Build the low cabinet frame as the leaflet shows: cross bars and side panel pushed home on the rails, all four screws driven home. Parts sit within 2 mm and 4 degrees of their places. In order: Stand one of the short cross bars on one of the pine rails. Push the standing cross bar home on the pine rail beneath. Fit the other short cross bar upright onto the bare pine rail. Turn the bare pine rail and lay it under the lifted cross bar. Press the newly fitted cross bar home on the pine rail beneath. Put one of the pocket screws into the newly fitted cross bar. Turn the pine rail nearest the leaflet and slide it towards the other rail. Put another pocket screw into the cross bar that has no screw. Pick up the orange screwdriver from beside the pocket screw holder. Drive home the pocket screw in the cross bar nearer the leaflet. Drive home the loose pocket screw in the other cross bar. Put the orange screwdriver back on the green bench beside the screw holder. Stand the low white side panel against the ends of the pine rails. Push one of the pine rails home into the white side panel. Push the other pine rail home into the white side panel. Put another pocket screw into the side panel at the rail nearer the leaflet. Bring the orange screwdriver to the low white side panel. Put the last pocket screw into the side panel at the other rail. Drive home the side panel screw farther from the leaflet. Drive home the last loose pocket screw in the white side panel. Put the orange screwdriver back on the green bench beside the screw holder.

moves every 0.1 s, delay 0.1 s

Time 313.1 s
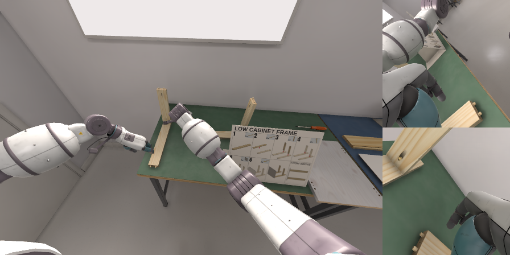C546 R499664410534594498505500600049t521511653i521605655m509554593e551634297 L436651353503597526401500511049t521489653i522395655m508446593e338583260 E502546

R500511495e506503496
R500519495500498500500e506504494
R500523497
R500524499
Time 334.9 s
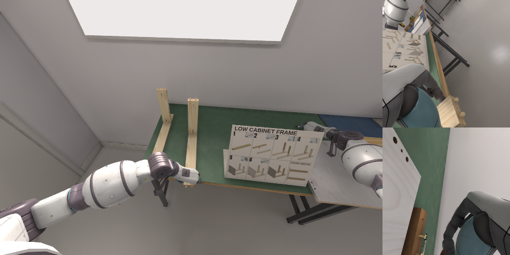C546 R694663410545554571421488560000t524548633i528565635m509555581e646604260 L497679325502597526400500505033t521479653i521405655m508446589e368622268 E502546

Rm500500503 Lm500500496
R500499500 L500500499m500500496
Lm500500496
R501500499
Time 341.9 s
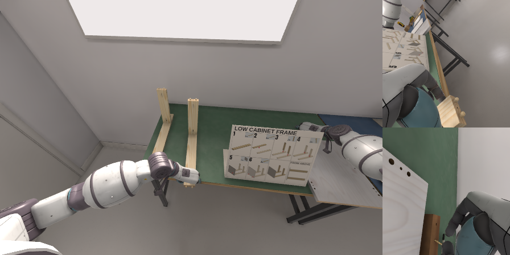C546 R692670407551569551430500571002t524542633i527575635m509554593e652591262 L497679325501597526400500505034t522479653i522405655m508444578e368623268 E502546

hold
hold
hold
R502505503501502498500
R505509506502504497500
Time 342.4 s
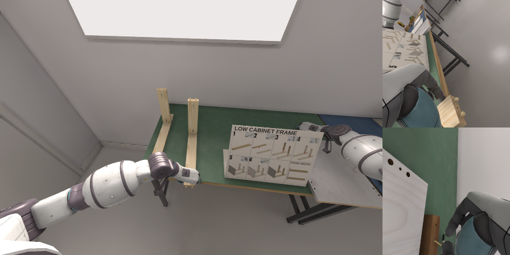C546 R691670407551569551430500571002t524542633i527575635m509554593e652591263 L497679325501597526400500505034t522479653i522405655m508444578e368623268 E502546

R506511507502504498500
R507508506
R505506504
R503505503
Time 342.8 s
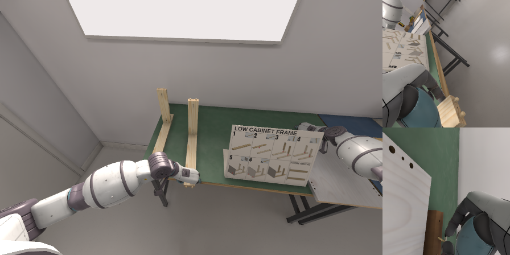C546 R694673410555567550433500574002t524542633i527575635m509554593e649594266 L497679325501597526400500505034t522479653i522405655m508444578e368623268 E502546

hold
hold
hold
hold
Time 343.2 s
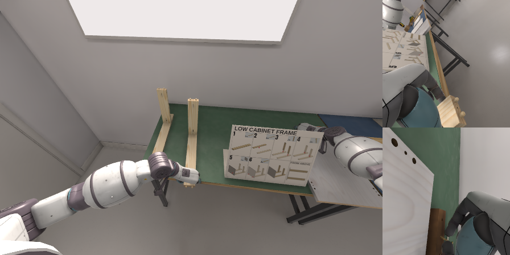C546 R694675411555567550433500574002t524542633i527575635m509554593e647596267 L497679325501597526400500505034t522479653i522405655m508444578e368623268 E502546

hold
R501500500
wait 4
Rt500502500i500498500
Rt500505500i500495500
hold
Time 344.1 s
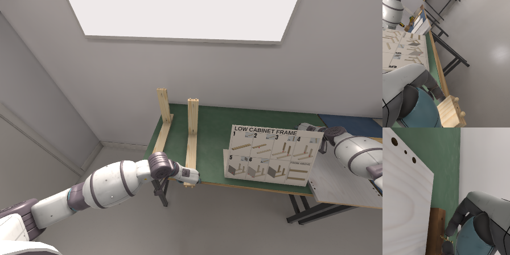C546 R695675411555567550433500574002t524542633i527574635m509554593e647596267 L497679325501597526400500505034t522479653i522405655m508444578e368623268 E502546

Rt500504500i500495500
Rt500503500i500495500
Rt500503500i500495500
R500500500t500503500i500501500
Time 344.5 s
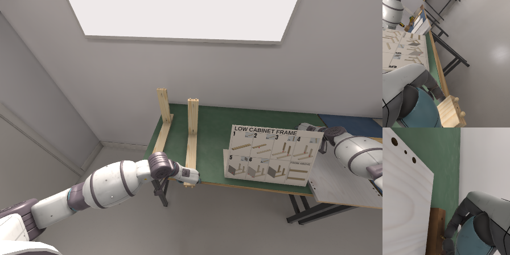C546 R695675411555567550433500574000t524547633i527569636m509554593e647596267 L497679325501597526400500505034t522479653i522405655m508444578e368623268 E502546

Rt500499500i500499499
Rt501501499i501497498m500500499
Rt501502498i501495498m500499496
hold
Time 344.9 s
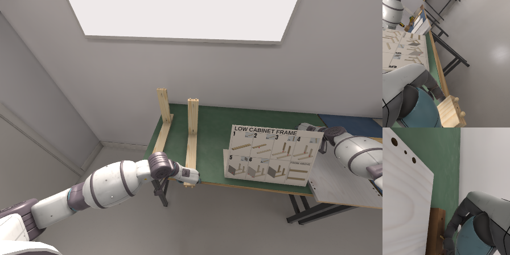C546 R695675411555567550433500574000t524548633i528567635m509554593e647596267 L497679325501597526400500505034t522479653i522405655m508444578e368623268 E502546

Rt500502499m500500496
R501499500m500500496
R501498500m500500496
R502496500m500500496
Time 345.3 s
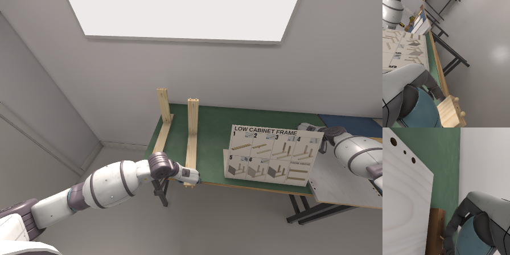C546 R695675411555567550433500574000t524548633i528566635m509554588e647596267 L497679325501597526400500505034t522479653i522405655m508444578e368623268 E502546

R502495501
R502494501m500500497
R502493501
R502491501t500503499m500501497
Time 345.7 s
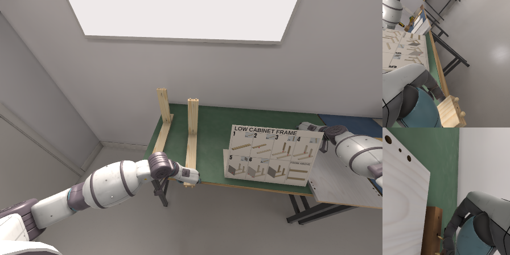C546 R695673411555567550433500574000t524548633i528566635m509554584e648595268 L497679325501597526400500505034t522479653i522405655m508444578e368623268 E502546

R500490501
R500492500
R500495500
hold
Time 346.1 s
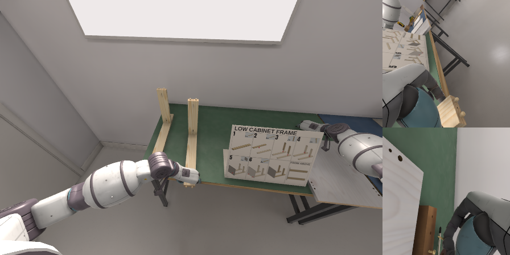C546 R696669411555567550433500574000t524548633i528566635m509555581e649592267 L497679325501597526400500505034t522479653i522405655m508444578e368623268 E502546

hold
hold
R500488501 L500498500
R498475503500500502500 L500494500
R495460509502499506500e510480498 L500487500
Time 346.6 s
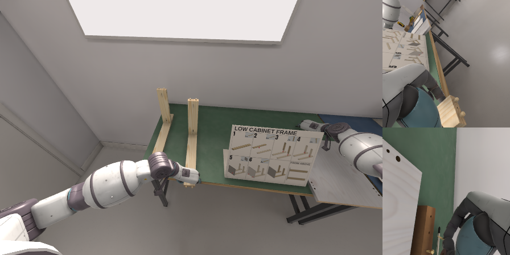C546 R696668411555567550433500574000t524548633i528566635m509555581e650591266 L497679325501597526400500505034t522479653i522405655m508444578e368623268 E502546

R488456515503498510500 L499481500501500500500
R483453521504498513500 L500475501
R478455523505498514500 L500469503502500500500e496491509
R474458522505498514500 L500463505502500500500e496489512
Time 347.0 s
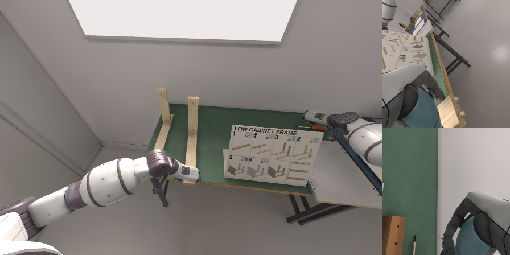C546 R691651417546571553432489573000t524548633i528566635m509555581e653585267 L496672326501596527400500505034t522479653i522405655m508444578e367621269 E502546

R471461520506497513500 L500459506502500499500e497488513
R467463518506497512500 L500456509502500499500e499489515
R463466516506498511500 L501456510503500500500e500488518
R459469515506498511500 L501454513503500500500e502487521
